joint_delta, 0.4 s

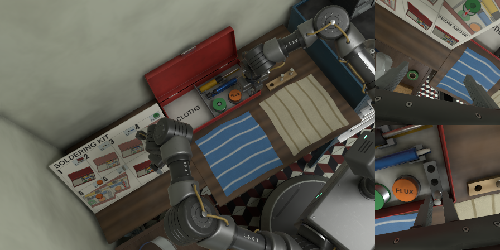R joints 112 14 -119 91 -67 21 5, 560 -143 52, 0 0 -100, -32 -95 0, 20. L joints 135 23 -131 85 -74 42 142, 568 280 224, 0 0 -100, 0 -100 0, 110. Torso joints 655. Base. Camera 205 370 1428, 31 -16 -94, -74 -66 -13

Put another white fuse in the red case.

R526512510512483519497500 L501500501501500500501500 B500500500
